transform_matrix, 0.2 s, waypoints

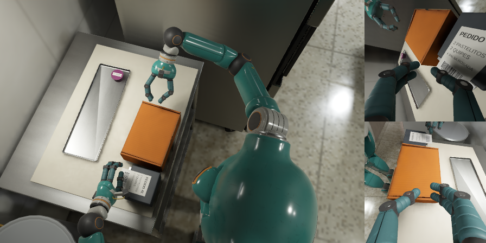R 429 -277 168, 7 70 -71, 98 8 17, 19, tips 0 -19 146, 12 18 147, -12 18 147. L 457 23 143, 10 -83 -55, -41 47 -78, 24, tips 0 19 145, 12 -19 146, -12 -25 146. Base. Camera 173 194 1186, 12 -37 -92, -95 -32 1
right matrix: -0.172 0.983 0.065 0.429 0.711 0.078 0.699 -0.277 0.682 0.166 -0.712 0.168; gripper: 0.019; thumb: 0.000 -0.019 0.146; index: 0.012 0.018 0.147; middle: -0.012 0.018 0.147
left matrix: -0.909 -0.407 0.096 0.457 -0.299 0.473 -0.828 0.023 0.291 -0.781 -0.552 0.143; gripper: 0.024; thumb: 0.000 0.019 0.145; index: 0.012 -0.019 0.146; middle: -0.012 -0.025 0.146
base: 0.000 0.000 0.000

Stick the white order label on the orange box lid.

right matrix: -0.086 0.994 0.064 0.422 0.726 0.019 0.687 -0.273 0.682 0.106 -0.724 0.166; gripper: 0.020
left matrix: -0.962 -0.262 0.082 0.467 -0.208 0.502 -0.840 0.064 0.179 -0.824 -0.537 0.127; gripper: 0.018; thumb: 0.000 0.014 0.144; index: 0.012 -0.016 0.145; middle: -0.012 -0.020 0.145
